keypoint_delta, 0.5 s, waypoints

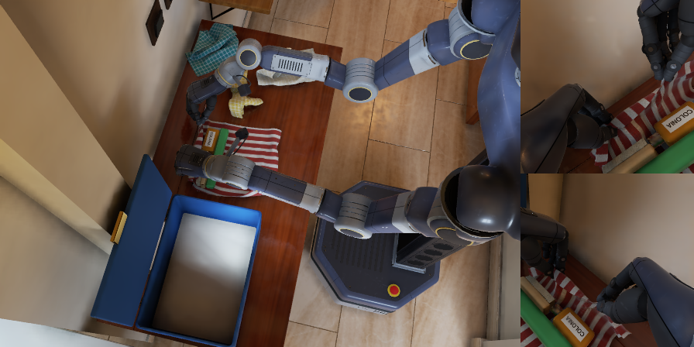R -148 1138 619, -16 92 -36, -96 -23 -15, 0, tips 16 40 125, 21 49 125, 7 46 125, -12 47 121, -28 49 109. L -170 1166 505, -21 95 22, 90 28 -34, 0, tips 16 -42 125, 22 -51 126, 4 -47 125, -12 -47 122, -28 -49 109. Base. Camera 1233, 2 93 37, 100 -2 0

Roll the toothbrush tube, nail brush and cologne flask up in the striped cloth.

R510500496499500501499500501t503532484i498482491m498492495r500500500l500500500 L509488496505500502506501503t503468484i497520491m501509495r500500500l500499500 B500500500
